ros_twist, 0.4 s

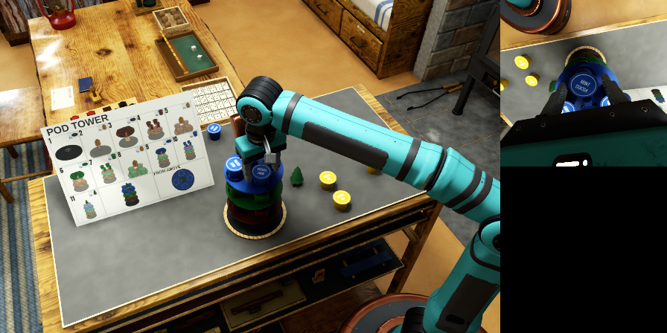R 514 269 257, 0 0 -100, 12 99 0, 65. Camera -93 673 1097, 57 -35 -75, -55 -84 -2

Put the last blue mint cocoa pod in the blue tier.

twist: {linear: {x: 0.163, y: -0.048, z: 0.058}, angular: {x: 0.00, y: 0.00, z: 0.00}}
gripper: {position: 0.068}
